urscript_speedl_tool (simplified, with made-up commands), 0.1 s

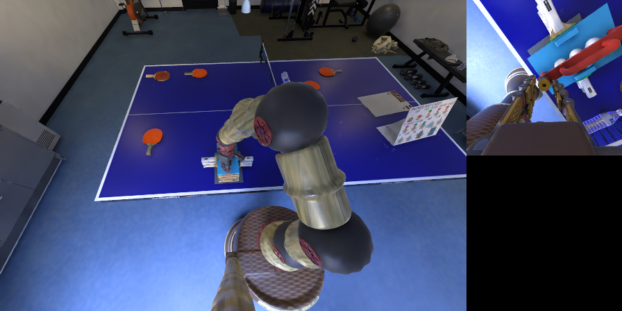R -28 804 387, 0 100 0, 45 0 89, 35. Base. Head -3 60. Camera 1038, 0 87 49, 100 0 0

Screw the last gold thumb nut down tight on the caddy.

speedl(in_tool([0.000, 0.000, 0.000, 0.00, -0.02, -2.03]), a=5)
rq_move(187)
set_base([0.000, 0.000, 0.00])
set_head([0.00, 0.00])
